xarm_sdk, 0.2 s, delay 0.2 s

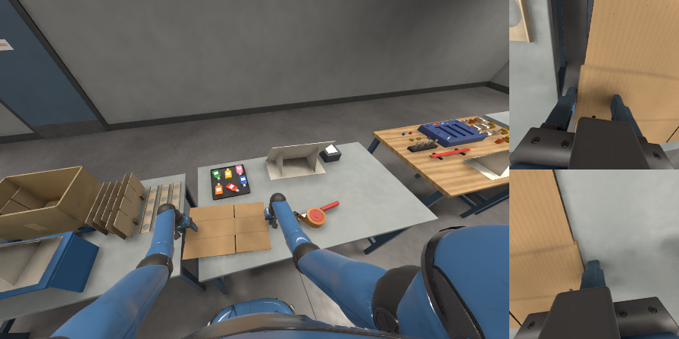R 537 -176 13, 0 9 -100, -5 -99 -9, 0. L 555 278 23, -1 -21 -98, -4 -98 21, 60. Base. Head -9 47. Camera 109 -13 942, 67 -11 -73, -16 -99 0
right.set_servo_cartesian([536.6, -176.0, 12.8, -174.6, 0.1, -2.6])
right.set_gripper_position(0)
left.set_servo_cartesian([554.6, 277.9, 23.0, 168.0, 0.0, -2.4])
left.set_gripper_position(541)
base.move(0.0, 0.0, 0.0)
head.move(-9.1, 47.1)

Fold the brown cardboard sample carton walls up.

right.set_servo_cartesian([536.8, -159.6, 10.5, -174.4, 0.2, -2.6])
left.set_servo_cartesian([553.6, 263.1, 21.7, 168.0, 0.0, -2.4])
base.move(-0.2, 0.0, 0.0)
